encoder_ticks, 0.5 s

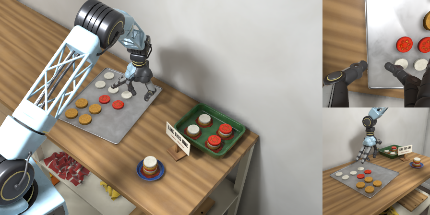R joints -12 55 17 85 -20 43 -72, 766 298 946, 0 1 -100, -33 94 1, 43, tips 0 -35 176, 30 125 157, 0 32 178, -30 125 157. Torso joints 641. Base. Camera -40 -786 2195, 46 54 -70, 76 -64 1
1917,2675,2244,3015,1818,2534,1224,43,0,-35,176,30,125,157,0,32,178,-30,125,157,641,0,0,2048

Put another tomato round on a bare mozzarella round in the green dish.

1795,2667,2219,3046,1843,2500,1397,44,0,-34,176,30,124,157,0,32,178,-30,124,157,641,0,0,2048
